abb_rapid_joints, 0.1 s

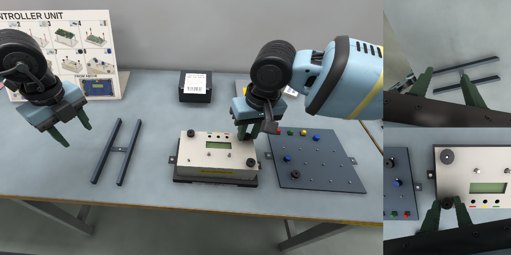R joints 116 30 -91 98 87 -88 -126, 516 -122 892, 1 0 -100, -23 97 -1, 28. L joints 134 61 -109 111 -84 83 -70, 471 319 917, -1 0 -100, 87 -48 -1, 55. Torso joints 392. Base. Head 4 50. Camera 197 6 1291, 64 5 -77, 7 -100 0
T_ROB_R: MoveAbsJ [116.0,30.3,-91.2,97.7,87.4,-88.0,-125.9], vmax, fine, tool0;
T_ROB_R: g_MoveTo 27.7;
T_ROB_L: MoveAbsJ [133.7,60.7,-109.2,111.2,-84.5,82.7,-70.1], vmax, fine, tool0;
T_ROB_L: g_MoveTo 55.2;
Set_torso [391.8];
Set_base [0.0,0.0,0.0];
Set_head [4.0,49.9];

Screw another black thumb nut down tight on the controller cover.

T_ROB_R: MoveAbsJ [116.3,30.3,-91.7,97.7,87.7,-87.3,-152.9], vmax, fine, tool0;
T_ROB_L: MoveAbsJ [133.6,60.6,-109.3,111.1,-84.5,82.7,-70.2], vmax, fine, tool0;
Set_base [0.2,0.1,0.0];
